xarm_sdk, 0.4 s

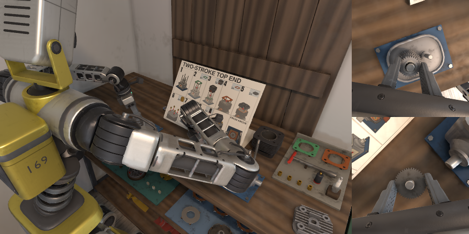R 443 -244 49, 28 -20 -94, -58 -82 0, 52. L 448 133 80, 25 -19 -95, -61 -79 0, 35. Base. Camera -189 -545 679, 67 48 -57, 57 -82 -1
right.set_servo_cartesian([443.2, -243.6, 49.0, 179.7, -20.2, -35.2])
right.set_gripper_position(402)
left.set_servo_cartesian([447.8, 133.2, 79.9, -180.0, -18.5, -37.5])
left.set_gripper_position(270)
base.move(0.0, 0.0, 0.0)

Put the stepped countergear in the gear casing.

right.set_servo_cartesian([443.6, -217.8, 88.1, 180.0, -20.5, -28.8])
right.set_gripper_position(324)
left.set_servo_cartesian([448.1, 133.0, 73.4, -180.0, -18.4, -37.6])
left.set_gripper_position(0)
